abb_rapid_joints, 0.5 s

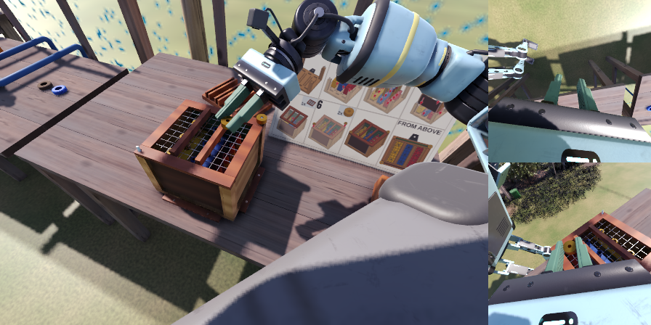R joints 106 60 -70 107 -43 65 -62, 461 -154 228, -14 86 -50, 99 17 0, 23. L joints 149 62 -94 97 108 -111 -40, 468 384 315, 0 -1 -100, 97 22 0, 30. Torso joints 383. Base. Head -29 52. Camera 189 -37 479, 55 -30 -78, -48 -88 0
T_ROB_R: MoveAbsJ [105.9,60.1,-70.5,106.8,-43.1,65.4,-61.5], vmax, fine, tool0;
T_ROB_R: g_MoveTo 22.8;
T_ROB_L: MoveAbsJ [149.4,62.4,-94.1,96.6,107.8,-110.8,-40.0], vmax, fine, tool0;
T_ROB_L: g_MoveTo 30.1;
Set_torso [383.0];
Set_base [0.0,0.0,0.0];
Set_head [-28.7,51.5];

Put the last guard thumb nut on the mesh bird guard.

T_ROB_R: MoveAbsJ [107.6,39.9,-73.0,90.1,-45.6,68.7,-65.0], vmax, fine, tool0;
T_ROB_R: g_MoveTo 19.2;
T_ROB_L: MoveAbsJ [149.4,62.5,-94.1,96.6,107.7,-110.7,-40.0], vmax, fine, tool0;
Set_base [0.1,0.0,0.0];
Set_head [-28.6,51.5];
